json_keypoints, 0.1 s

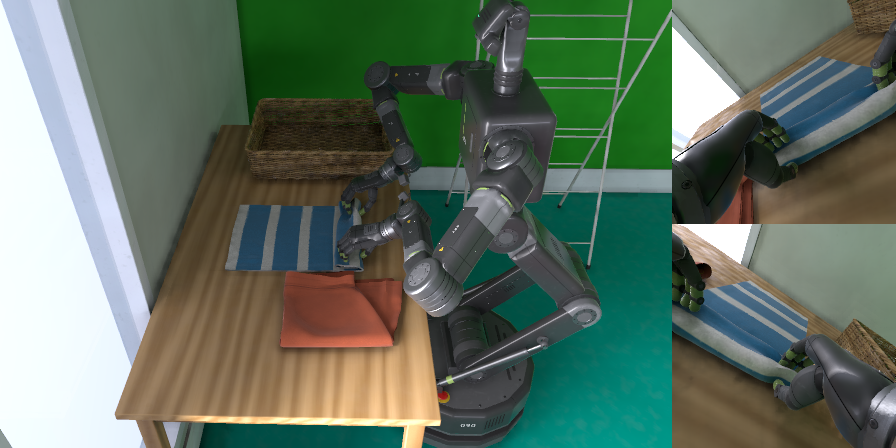R 364 -94 27, 24 15 -96, 97 3 25, 20, tips 16 34 121, 21 68 124, 4 70 124, -13 71 121, -27 73 110. L 371 97 27, 23 -16 -96, -97 3 -24, 34, tips 15 -23 124, 21 -72 126, 4 -73 125, -13 -72 122, -28 -73 109. Base. Camera 403 1298 1080, 1 -78 -62, -100 -2 0
{"right": {"points": [335.3, -112.1, 141.7, 344.4, -94.3, 21.6, 383.5, -93.2, 31.6], "thumb": [16.0, 33.6, 121.4], "index": [20.8, 67.8, 124.0], "middle": [4.2, 70.3, 124.4], "ring": [-12.9, 70.6, 121.4], "little": [-27.0, 72.5, 109.6]}, "left": {"points": [342.8, 115.6, 142.2, 344.2, 97.8, 20.4, 397.1, 96.1, 33.5], "thumb": [15.3, -23.4, 124.0], "index": [21.2, -72.4, 125.5], "middle": [4.1, -73.3, 125.1], "ring": [-12.8, -71.5, 121.7], "little": [-27.5, -73.1, 109.2]}, "base": [0.0, 0.0, 0.000]}

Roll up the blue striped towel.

{"right": {"points": [339.5, -111.8, 143.1, 357.4, -93.8, 25.4, 376.9, -93.3, 30.2], "thumb": [18.1, 54.0, 113.7], "index": [20.8, 54.6, 120.9], "middle": [4.1, 61.1, 122.3], "ring": [-12.9, 65.7, 121.4], "little": [-27.6, 67.6, 109.5]}, "left": {"points": [346.7, 115.8, 143.6, 350.6, 97.9, 22.6, 397.2, 96.4, 33.8], "thumb": [15.3, -26.2, 124.0], "index": [21.2, -67.0, 125.5], "middle": [4.1, -68.5, 125.1], "ring": [-12.8, -67.5, 121.7], "little": [-27.5, -68.9, 109.2]}, "base": [0.0, 0.1, 0.000]}
